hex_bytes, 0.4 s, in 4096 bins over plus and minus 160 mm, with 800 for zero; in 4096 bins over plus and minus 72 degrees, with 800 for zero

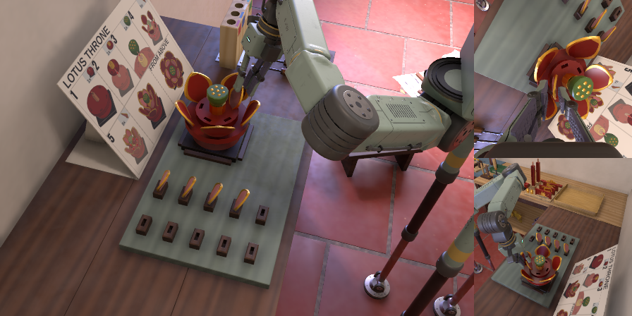R 56 787 890, -32 94 -12, -88 -34 -33, 19. Base. Camera 971, 4 76 64, 100 -5 0

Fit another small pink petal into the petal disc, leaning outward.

A6E8857087F37B98B9D21800800800
